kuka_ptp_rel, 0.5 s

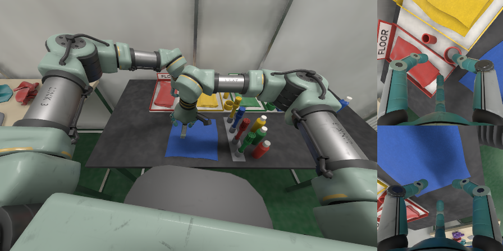R joints 90 7 -91 102 -123 97 119, 426 82 938, 3 15 -99, -60 79 10, 56, tips 0 -36 147, 31 18 147, -31 18 147. L joints 101 24 -113 84 -121 69 -66, 666 123 946, 44 -4 -90, -36 -92 -14, 56, tips 0 36 147, 31 -18 147, -31 -18 147. Torso joints 356. Base. Head 8 52. Camera 102 11 1384, 61 9 -79, 14 -99 0

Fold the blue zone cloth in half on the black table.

R: PTP_REL {A1 -1.04, A2 1.30, A3 -1.59, A4 8.21, A5 -0.91, A6 3.15, A7 7.00}
R: GRIP(60.8)
R: SET_thumb({thumb_x 0.0, thumb_y -2.3, thumb_z 0.0})
R: SET_index({index_x 1.1, index_y 0.9, index_z 0.0})
R: SET_middle({middle_x -1.7, middle_y 0.9, middle_z 0.1})
L: PTP_REL {A1 0.18, A2 -4.23, A3 -0.60, A4 3.33, A5 1.34, A6 4.41, A7 2.59}
L: GRIP(61.9)
L: SET_thumb({thumb_x 0.0, thumb_y 1.6, thumb_z 0.0})
L: SET_index({index_x 1.6, index_y -0.9, index_z 0.0})
L: SET_middle({middle_x -2.7, middle_y -1.7, middle_z 0.1})
